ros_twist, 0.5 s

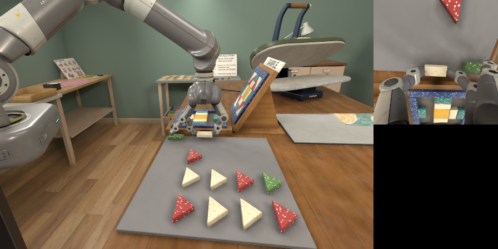R 627 55 41, 0 0 -100, -90 43 0, 52, tips 0 -39 176, 30 113 167, 0 36 178, -30 114 166. Base. Camera 365 -609 340, 26 89 -36, 95 -30 -4

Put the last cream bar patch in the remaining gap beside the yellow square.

twist: {linear: {x: 0.017, y: 0.030, z: 0.070}, angular: {x: -0.01, y: -0.01, z: 0.31}}
gripper: {position: 0.037}
thumb: {thumb_x: 0.000, thumb_y: 0.000, thumb_z: 0.000}
index: {index_x: 0.000, index_y: 0.000, index_z: 0.000}
middle: {middle_x: 0.000, middle_y: 0.000, middle_z: 0.000}
ring: {ring_x: 0.000, ring_y: 0.000, ring_z: 0.000}
cmd_vel: {linear: {x: 0.000, y: 0.000}, angular: {z: 0.000}}
